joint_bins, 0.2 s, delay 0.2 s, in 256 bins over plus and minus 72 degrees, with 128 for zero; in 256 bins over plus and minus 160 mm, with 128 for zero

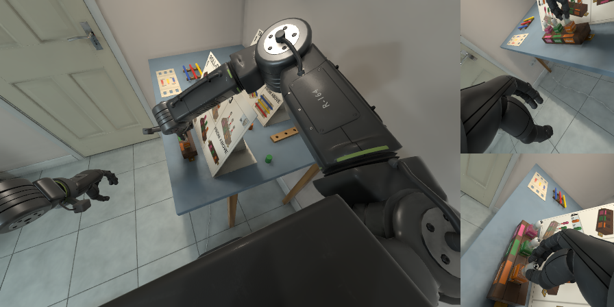R joints 105 11 -122 95 63 -68 110, 556 -13 92, 0 0 -100, 96 -26 0, 9, tips 14 30 104, 21 50 105, 7 51 104, -9 36 47, -18 35 43. L joints 107 78 -124 135 51 -49 52, 422 242 99, 0 0 -100, -94 33 0, 36, tips 13 -15 104, 20 -63 105, 6 -63 105, -8 -34 55, -18 -32 50. Torso joints 721. Base. Camera 119 -26 541, 53 -22 -82, -38 -92 0

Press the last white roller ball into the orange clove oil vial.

128 128 128 128 128 128 128 0 128 128 128 128 128 128 128 128 128 128 128 128 128 128 128 128 128 128 128 128 128 128 113 128 128 128 128 128 128 128 128 128 128 128 128 128 128 128 128 128 128 128
